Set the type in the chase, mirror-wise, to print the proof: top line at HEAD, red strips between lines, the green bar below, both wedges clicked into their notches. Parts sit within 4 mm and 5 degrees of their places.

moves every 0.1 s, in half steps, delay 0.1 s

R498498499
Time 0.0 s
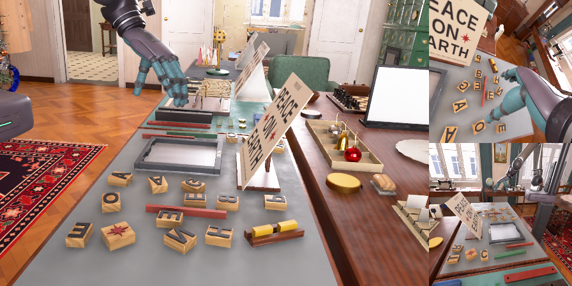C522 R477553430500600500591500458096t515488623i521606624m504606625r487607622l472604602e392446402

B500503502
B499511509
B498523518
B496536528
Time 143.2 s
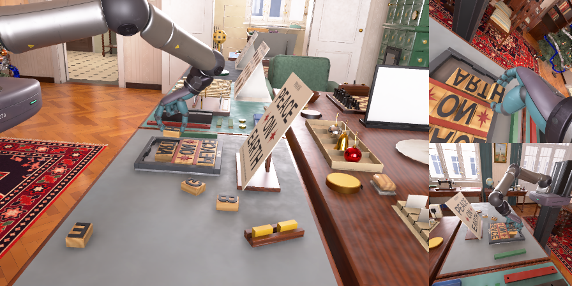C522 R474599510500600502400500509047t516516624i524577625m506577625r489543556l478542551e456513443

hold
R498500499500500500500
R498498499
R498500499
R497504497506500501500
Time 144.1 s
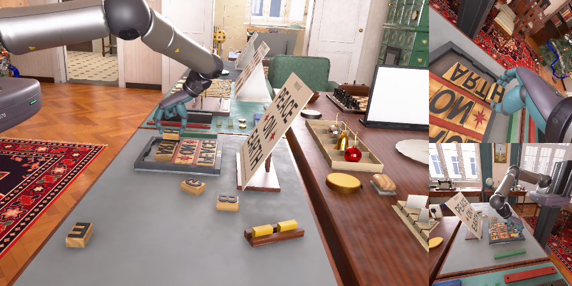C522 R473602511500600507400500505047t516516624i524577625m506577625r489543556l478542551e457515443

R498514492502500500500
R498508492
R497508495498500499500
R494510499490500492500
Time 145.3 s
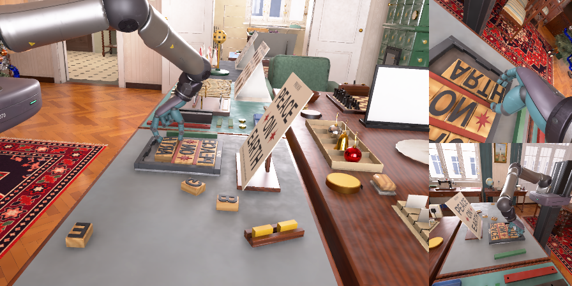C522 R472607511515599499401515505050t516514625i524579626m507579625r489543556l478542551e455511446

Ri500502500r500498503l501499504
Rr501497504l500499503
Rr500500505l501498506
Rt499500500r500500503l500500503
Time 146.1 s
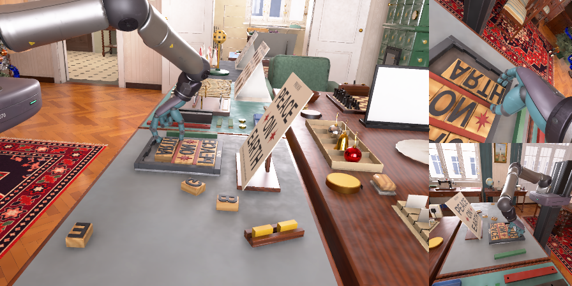C522 R472607511515599499401515505057t515511625i524582626m507582625r490541563l478540558e455511446

Rr500500502l501500501
R498498499
Rr500500501
Rr500499501l500499501
R498486499
R497462497
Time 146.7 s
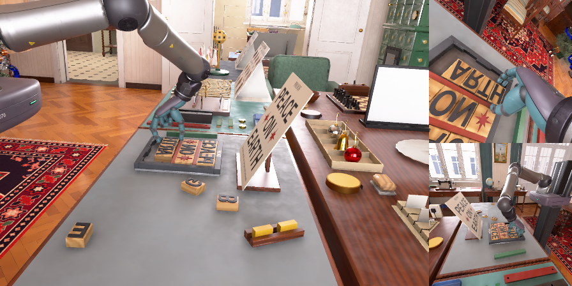C522 R472607511515599499401515505057t515511625i524582626m507582625r490541565l479539559e455511446

R492444475500508500500t500499500i500502500m500502500
R485438438500522502500
R476450397501536504500i500501500
R471468367501548506500
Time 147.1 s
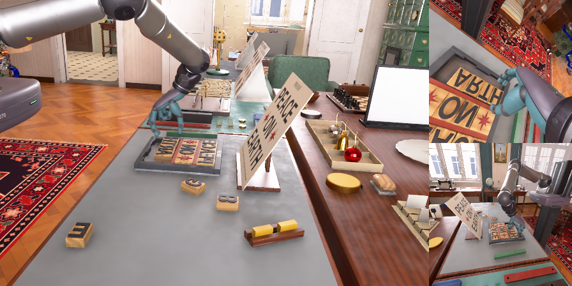C522 R471600506515599498402515510059t515510625i524584626m507584625r490540566l478539560e454505442

R466484352501554506500
R464494344501556506500
R461498343503556505500
R461500343503556505500e437462352
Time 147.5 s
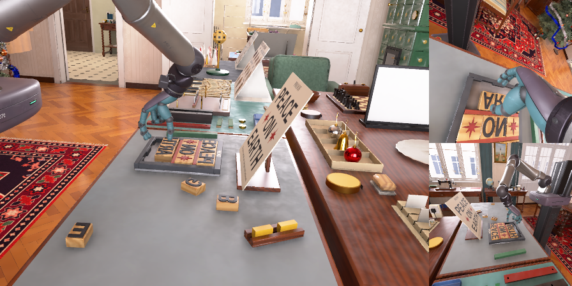C522 R466597483511599495408512538059t515510625i524584626m507584625r490540566l478539560e450494420

R463500342503556505500e428466357
R463500342503556505500e417470365
R463500342505556505500e409470375
R461500343505556505500
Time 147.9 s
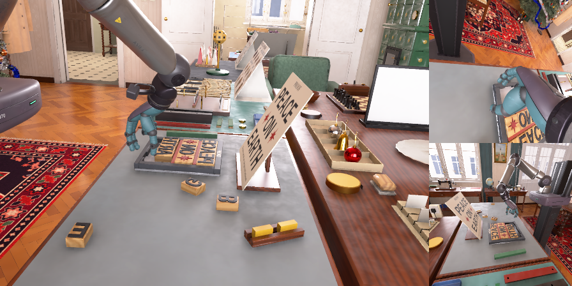C522 R461597458507600494424509564059t515510625i524584626m507584625r490540566l478539560e439488397

R463500342505556505500
R464500344505556505500
R464500344505556503500
R464500344505556503500
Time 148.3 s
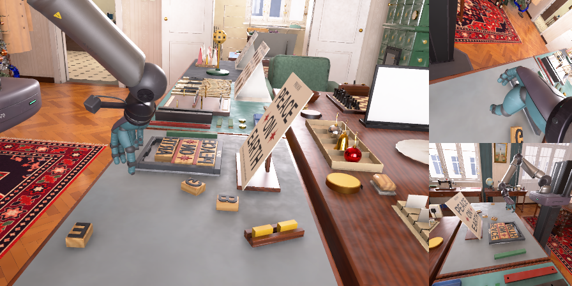C522 R455597434503600496447505585059t515510625i524584626m507584625r490540566l478539560e423484379

R461502343505556503500
R461502343505556503500
R462504345504556501500
R463506349504554501500
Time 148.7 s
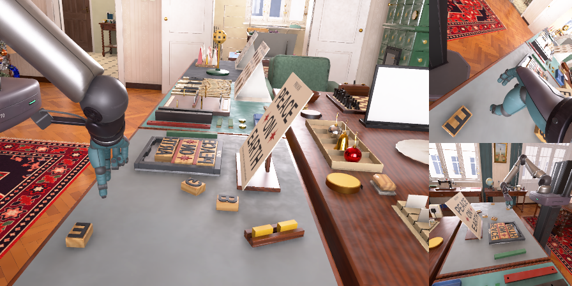C522 R449598409500600499475501597059t515510625i524584626m507584625r490540566l478539560e404482367

R469518374504546501500
R478536415502530501500
R488542458
R494532485
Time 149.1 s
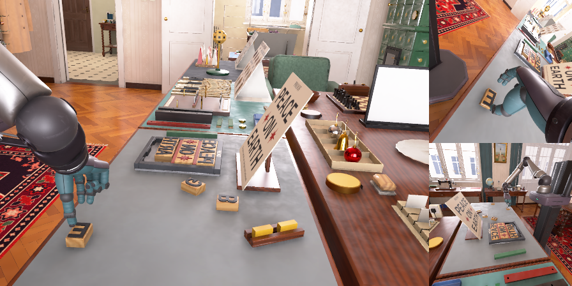C522 R445601390500600501499499600059t515510625i524584626m507584625r490540566l478539560e390484360

hold
hold
hold
hold
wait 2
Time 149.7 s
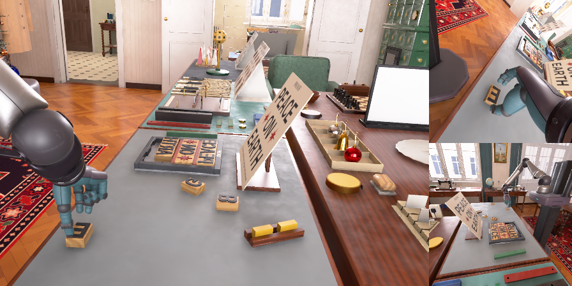C522 R444604389500600501500499600059t515510625i524584626m507584625r490540566l478539560e390487358

R501498504
hold
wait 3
R498512500
R498524500
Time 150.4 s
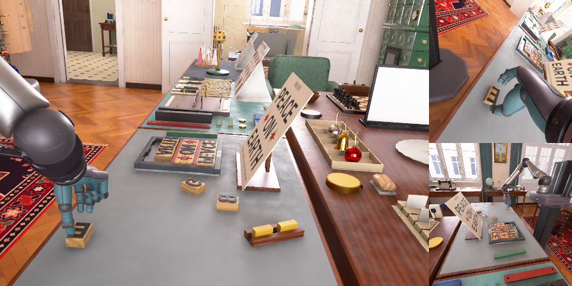C522 R445604389500600501500499600059t515510625i524584626m507584625r490540566l478539560e390487358

R497534503
R497534503t500505500i500496500m500495500
R498524500
R498514500i500495500m500495500
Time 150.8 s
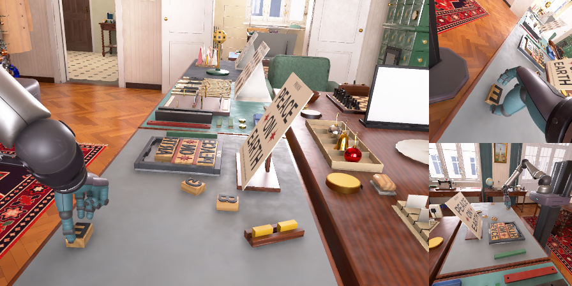C522 R444608389499600501500499600057t515511625i524583626m507583625r490540566l478539560e392490357

Rt500504500i500495500m500495500
Rt500504500i500495500
Rt500502500i500499500m500499500
Rt501507499i500498499m500498499r500500499l501501498
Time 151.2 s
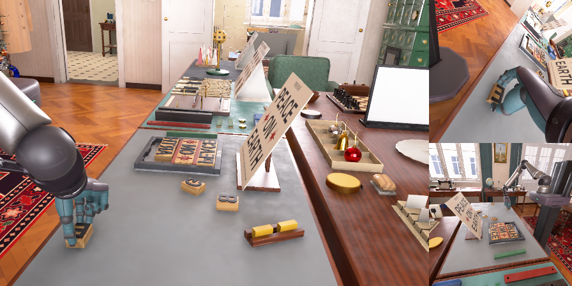C522 R444610389500600501500499600049t515514625i524578626m507578626r490540566l478539560e392492356

Rt501511498i499496499m500496498r500500497
Rt501511498i499495499m500495498l501500497
R499486502t500512499i499493500m499493499r500500497l501500497
R499462502i500493499r500500497
R505438519500510498500r500500497l500500498
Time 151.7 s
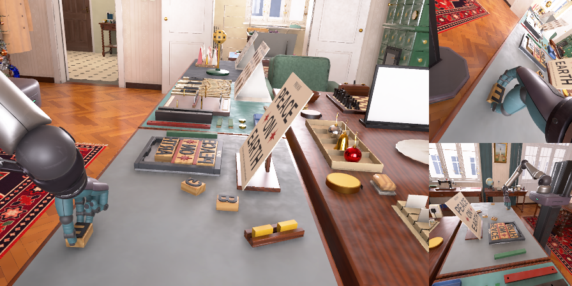C522 R444610389500600501500499600047t515516624i523577626m506577625r490540562l479539556e392491356

R514426550500528498500t501512498m500494499r500500497l500500498
R527434588500548500500
R537456623500566500500i499495500r500501497l500501498
R544478644500576500500
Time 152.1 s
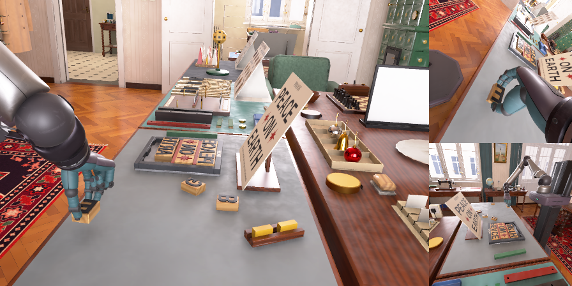C522 R447599397500600500516500599047t515515624i524577625m506577625r490540559l479540554e389483360

R546492654502582500500
R547496657502584500500i500494499r500501499l500501498
R547498657502586500500
R547498657500586500500
